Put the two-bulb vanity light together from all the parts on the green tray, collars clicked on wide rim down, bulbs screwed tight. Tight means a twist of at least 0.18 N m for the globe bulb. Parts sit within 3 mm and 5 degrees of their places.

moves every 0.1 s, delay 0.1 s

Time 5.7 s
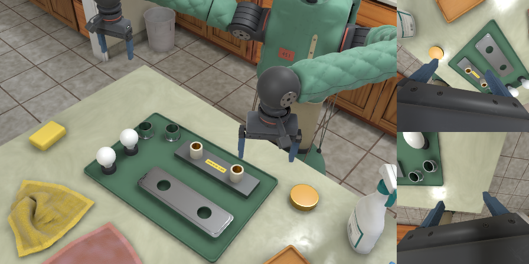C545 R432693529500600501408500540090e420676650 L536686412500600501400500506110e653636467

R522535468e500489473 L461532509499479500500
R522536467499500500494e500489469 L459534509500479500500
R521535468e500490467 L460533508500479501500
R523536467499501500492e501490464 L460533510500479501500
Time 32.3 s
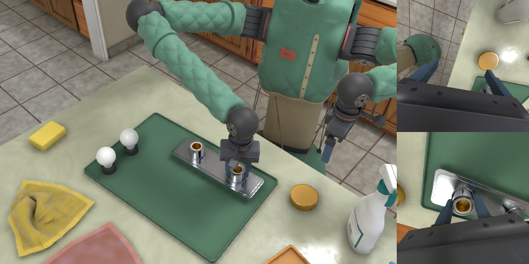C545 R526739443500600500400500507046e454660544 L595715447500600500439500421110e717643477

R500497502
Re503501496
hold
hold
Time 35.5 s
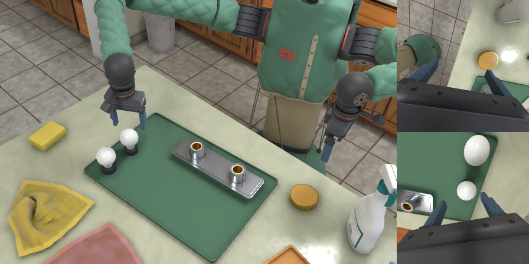C545 R442719475501600500403501523080e424666600 L595714447500600500439500421110e717643478

hold
R501501501
hold
hold
hold
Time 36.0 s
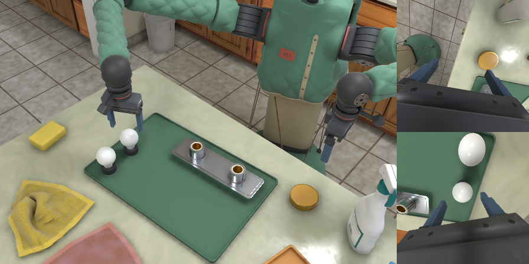C545 R441721476501600500403501523080e423668602 L595714447500600500439500421110e717643478

hold
R503498500
R504497499
hold
R502498501
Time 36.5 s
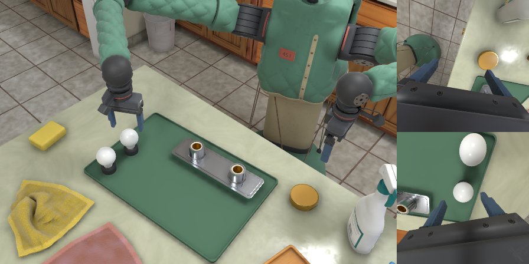C545 R442721475501600500403501522080e423668601 L595714447500600500439500421110e717643478

hold
hold
R501503501500501501500
R501509501
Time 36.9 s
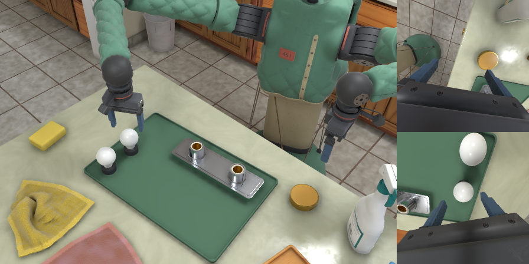C545 R442721475500600500403501523080e423668601 L595714447500600500439500421110e717643478

R501518500
R501525500e499508491
R501527501e499508491
R501524501e499508491
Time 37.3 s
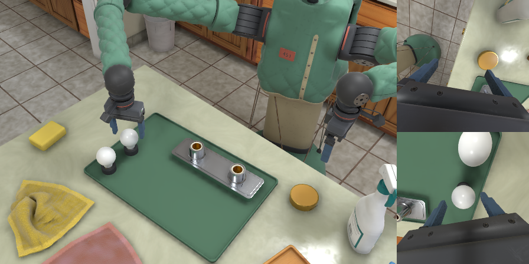C545 R442730475500600500403500523080e422670601 L595714447500600500439500421110e717643478

R501520501500500500500
R501513501
R502506501
hold
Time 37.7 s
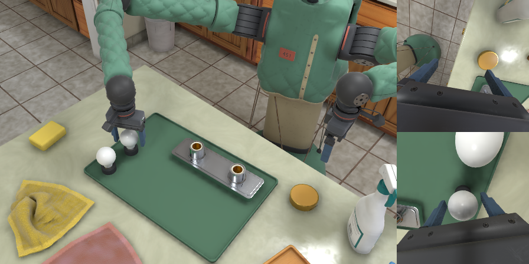C545 R441738475500600500403500523080e421673601 L595714447500600500439500421110e717642478

hold
R501498500500500500460
R501498500
hold
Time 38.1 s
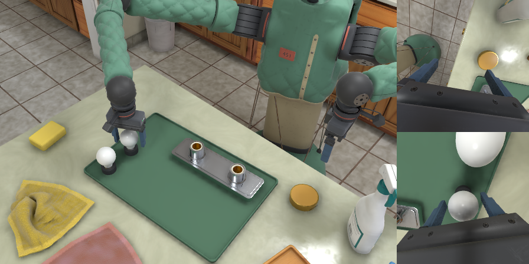C545 R442739475500600500403500523074e421674601 L595714447500600500439500421110e717642478

hold
hold
hold
R501489501
R501479501
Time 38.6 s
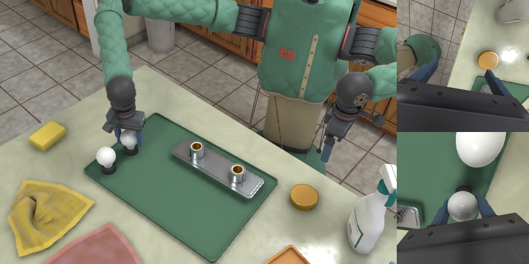C545 R442739475500600500403500523058e421674600 L595714447500600500439500421110e717642478

R503469500
R508465498e507486490
R521468493500498500500e510483482
R536474488500496500500e512484474
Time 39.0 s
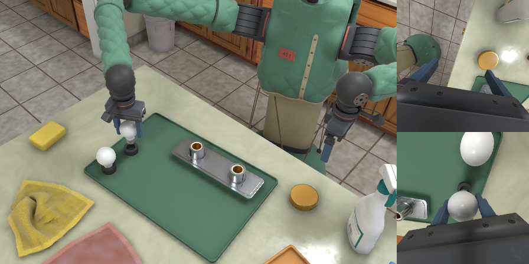C545 R443726475500600500403500523058e423670601 L595714447500600500439500421110e717642478

R546484484501493501500e513488468
R552490482500490500500e514490464
R552496482500489500500e515492464
R552497482500490500500e516493463
